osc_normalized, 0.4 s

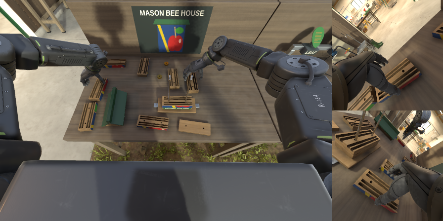R 599 -142 55, 0 0 -100, -4 100 0, 73, tips 13 -3 105, 18 82 105, 3 82 105, -10 83 102, -24 83 89. L 568 390 54, 0 0 -100, -5 -100 0, 74, tips 13 4 105, 17 -82 105, 4 -82 105, -11 -82 102, -23 -82 89. Base. Camera 120 1 565, 47 0 -88, 1 -100 0

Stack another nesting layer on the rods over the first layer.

[0.005, -0.003, 0.000, 0.000, 0.000, 0.000, -0.81, 0.000, 0.000, 0.000, 0.000, 0.000, 0.000, 0.000, 0.000, 0.000, 0.000, 0.000, 0.000, 0.000, 0.000, 0.000, 0.001, -0.002, 0.001, 0.000, 0.000, 0.000, -0.83, 0.000, 0.000, 0.000, 0.000, 0.000, 0.000, 0.000, 0.000, 0.000, 0.000, 0.000, 0.000, 0.000, 0.000, 0.000, 0.000, 0.000, 0.000]
